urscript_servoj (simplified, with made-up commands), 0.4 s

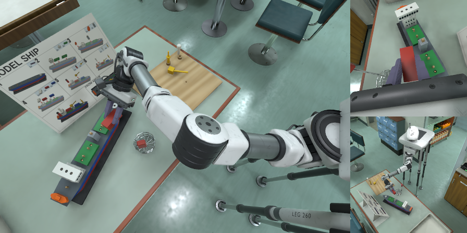R joints -32 114 114 82 101 98 -124, 853 109 1039, 13 72 -68, 98 -17 0, 28. Torso joints 672. Base. Camera 556 268 1625, 13 -40 -91, -92 -38 3
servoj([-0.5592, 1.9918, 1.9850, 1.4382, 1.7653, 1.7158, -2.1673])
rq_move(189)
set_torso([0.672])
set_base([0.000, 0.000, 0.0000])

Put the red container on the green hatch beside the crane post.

servoj([-0.5395, 1.9274, 2.0438, 1.0945, 1.7914, 1.6858, -1.9858])
rq_move(217)
set_base([0.000, 0.000, -0.0002])
